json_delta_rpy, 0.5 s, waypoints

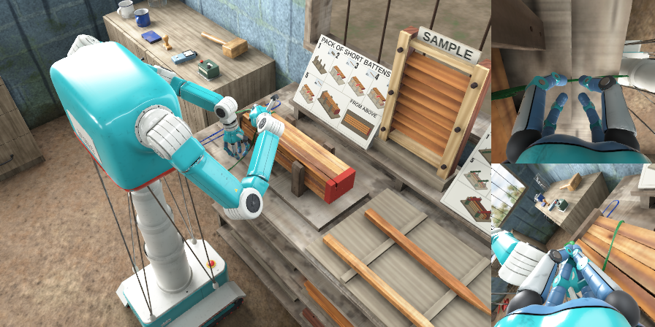R 465 -87 1048, 36 86 -37, -6 -37 -93, 0, tips 0 -6 126, 5 0 127, 0 6 128, -5 0 127. L 390 -61 853, 2 -22 -97, -72 -68 14, 29, tips 0 21 123, 21 0 123, 0 -21 123, -21 0 123. Base. Camera -325 -1128 2093, 40 58 -71, 78 -62 -6

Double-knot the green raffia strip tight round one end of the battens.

{"right": {"position": {"x": -0.1, "y": 0.0, "z": -0.1}, "thumb": {"thumb_x": 0.0, "thumb_y": 20.0, "thumb_z": -12.3}, "index": {"index_x": -29.1, "index_y": 0.0, "index_z": -17.7}, "middle": {"middle_x": 0.0, "middle_y": -29.4, "middle_z": -18.2}, "ring": {"ring_x": 30.4, "ring_y": 0.0, "ring_z": -18.8}}, "left": {"position": {"x": 22.4, "y": -6.6, "z": -4.8}, "rotation": {"roll": 0.7, "pitch": -4.1, "yaw": 0.9}, "thumb": {"thumb_x": 0.0, "thumb_y": -0.5, "thumb_z": -0.1}, "index": {"index_x": -0.6, "index_y": 0.0, "index_z": 0.2}, "middle": {"middle_x": 0.0, "middle_y": -0.1, "middle_z": 0.3}, "ring": {"ring_x": 0.3, "ring_y": 0.0, "ring_z": 0.0}}}
